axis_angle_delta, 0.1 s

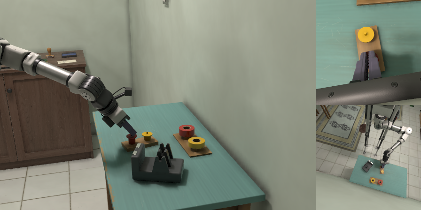R 674 209 61, 57 11 -81, 19 -98 1, 4. Camera 433 -993 608, 25 90 -35, 96 -28 -3

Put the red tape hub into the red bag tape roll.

position: 0.1 0.0 1.6; rotation: 0.00 -0.03 1.00 0.2; gripper: 0.0
